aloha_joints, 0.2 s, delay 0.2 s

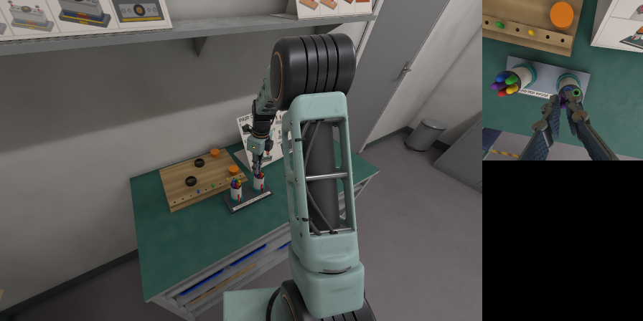R joints -6 34 -5 97 5 49 -54, 547 21 164, 0 1 -100, 79 -61 -1, 11. Torso joints 394. Base. Camera 2 129 735, 72 -5 -69, -7 -100 0
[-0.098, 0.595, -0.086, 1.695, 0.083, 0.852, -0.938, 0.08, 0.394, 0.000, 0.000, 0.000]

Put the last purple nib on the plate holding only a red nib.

[-0.096, 0.611, -0.083, 1.702, 0.084, 0.827, -0.939, 0.06, 0.394, 0.000, 0.000, 0.000]
